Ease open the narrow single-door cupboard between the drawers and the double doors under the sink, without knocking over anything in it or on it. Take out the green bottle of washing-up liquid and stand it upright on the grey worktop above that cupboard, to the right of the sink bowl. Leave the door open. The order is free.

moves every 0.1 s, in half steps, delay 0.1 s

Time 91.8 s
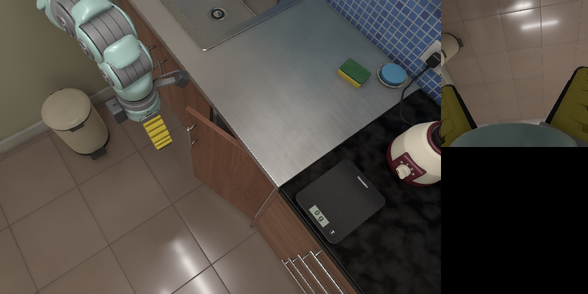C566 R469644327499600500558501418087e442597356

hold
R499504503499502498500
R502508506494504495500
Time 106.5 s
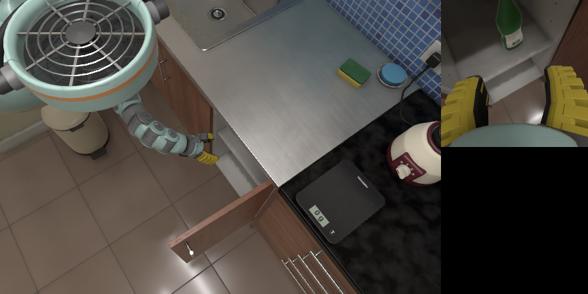C566 R507752361576563519526498403057e440715380

R532504519504488499500
R516500509
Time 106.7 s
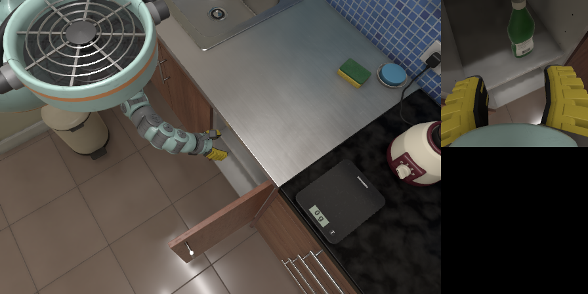C566 R512753364575561525532500405057e444715379

R505500504500498500500
hold
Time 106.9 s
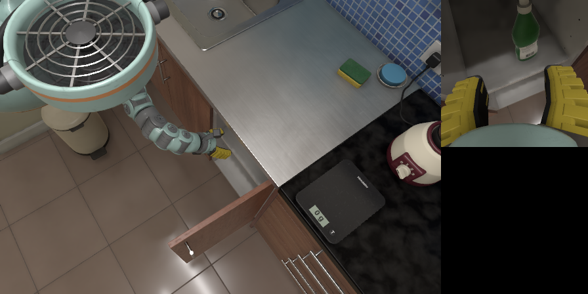C566 R513752364575561526533500406057e444715379

hold
hold
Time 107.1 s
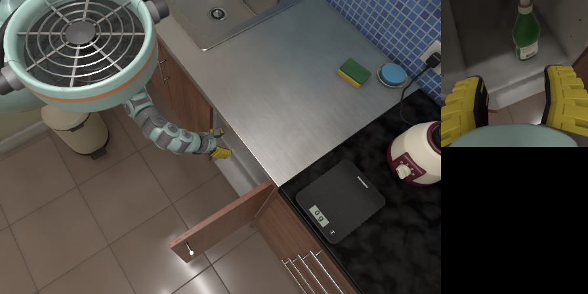C566 R513753365574561526533500406057e444715379

R499510498e501510502
R499524498e501524502
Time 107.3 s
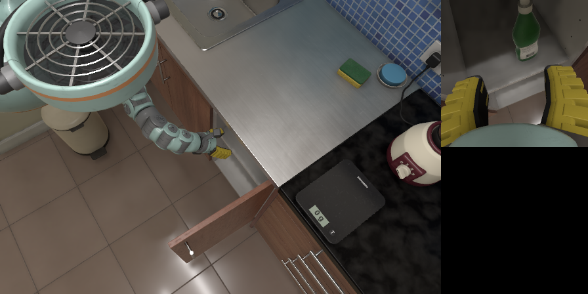C566 R513753365575561526533500406057e445715379

R499538498e500536500
R500548500e500542500
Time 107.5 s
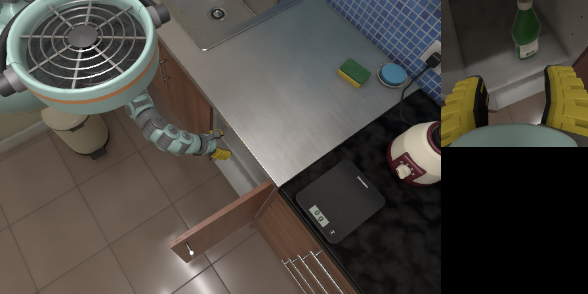C566 R513758365574561526533500406057e445719379

R500550500e501544502
R500544500e500542500
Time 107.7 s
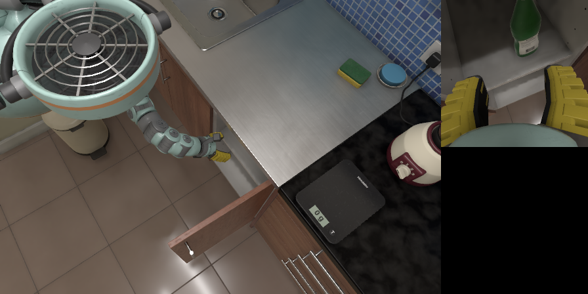C566 R513763365575561526533500406057e445724379

R500540500e500540500
R500538500e500540500
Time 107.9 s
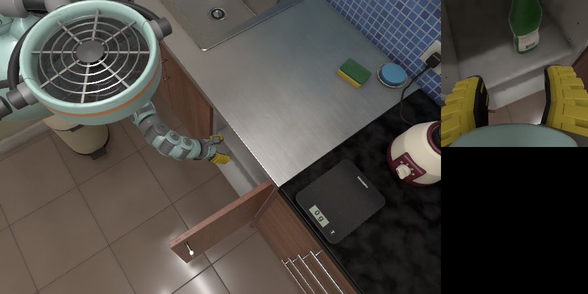C566 R513768365575561526533500406057e445729379

R500538500e500540500
R500538500e499540498
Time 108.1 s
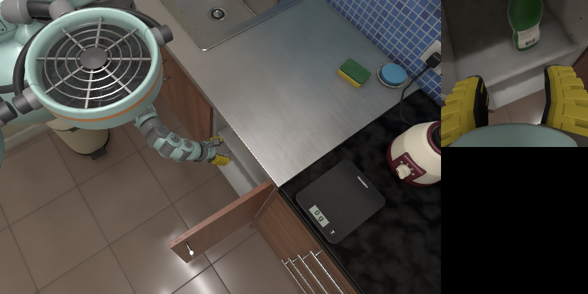C566 R513772365575561526533500406057e445733379

R500530500e497538499
R500516500e497526499
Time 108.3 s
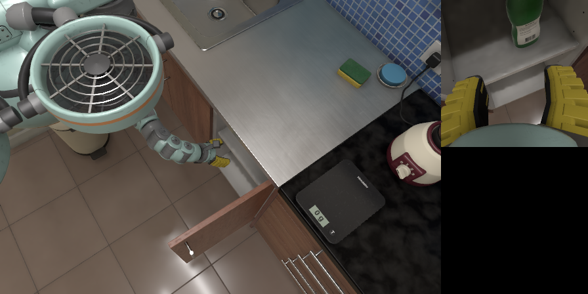C566 R513776365575561526533500406057e445737379

hold
hold
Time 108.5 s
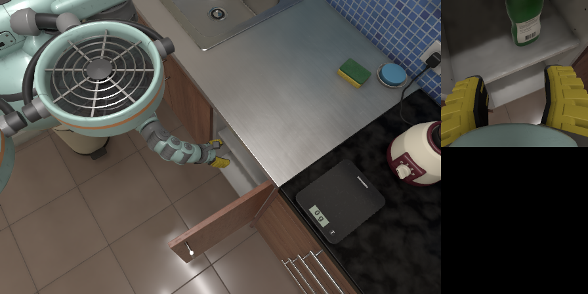C566 R513776365574561526533500406057e444739379

R508498502501502497500
R518496505502504496500
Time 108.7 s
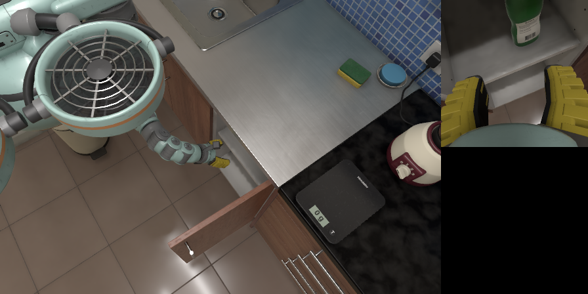C566 R514776365575561526533500406057e445739379

R530492508503508493500
R542488512505510489500
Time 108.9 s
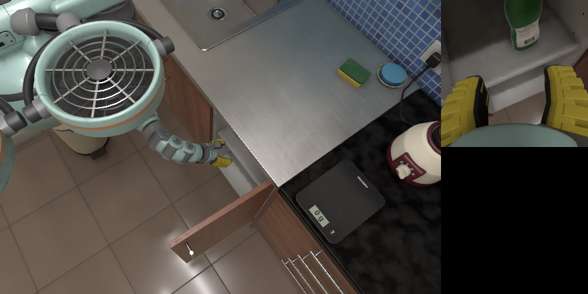C566 R517775365577559524530500405057e446739380

R556484515504512485500
R566480515503516483500
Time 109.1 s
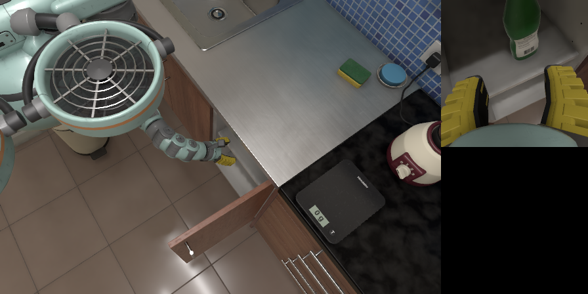C566 R523773367581554522526500403057e449740382

R570480517503516483500
R569480516503516483500
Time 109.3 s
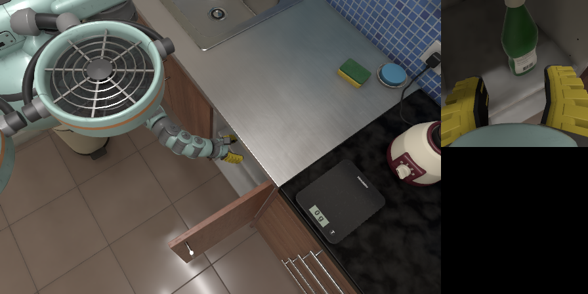C566 R530771369586548518520500402057e454740385

R560480513501514484500
R549482508501510487500
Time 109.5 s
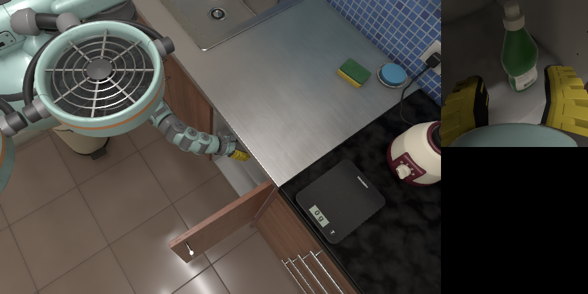C566 R537769370589543514515501401057e457741387

R535486505500508490500
R524492503
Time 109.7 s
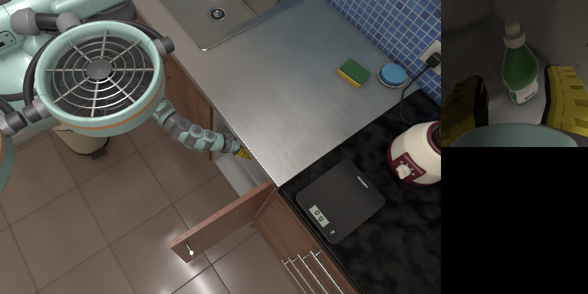C566 R541767371591540512512501401057e460741388

R511498502
hold
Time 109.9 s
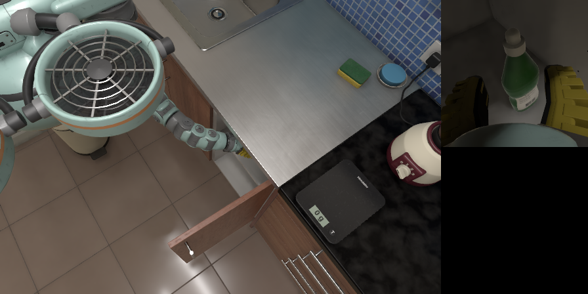C566 R543767371591539511512500401057e461740388

R500502500500502500500
hold
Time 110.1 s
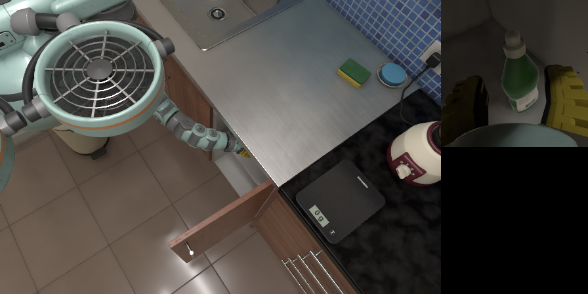C566 R543767371591539511511500401057e461740389

hold
R507500500
